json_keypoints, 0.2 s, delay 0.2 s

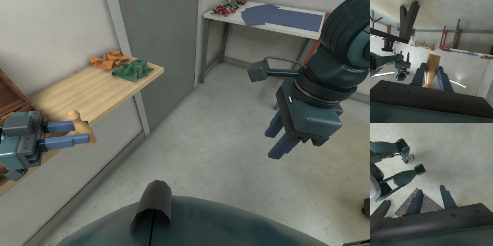R 279 -213 1040, 2 8 -100, 95 -32 -1, 42. L 373 178 1026, 24 -94 -24, 97 24 0, 30. Base. Head -8 48. Camera 107 -11 1316, 66 -9 -74, -14 -99 0
{"right": {"points": [276.6, -222.9, 1159.5, 249.6, -203.2, 1040.1, 308.4, -223.4, 1039.7]}, "left": {"points": [344.1, 291.3, 1054.9, 396.5, 184.4, 1025.7, 348.5, 172.3, 1025.7]}, "base": [0.0, 0.0, 0.000], "head": [-0.139, 0.836]}

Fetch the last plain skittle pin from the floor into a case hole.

{"left": {"points": [344.1, 291.3, 1054.6, 393.4, 183.6, 1025.5, 351.6, 173.1, 1025.5]}, "base": [4.1, 3.0, 0.019], "head": [-0.141, 0.835]}
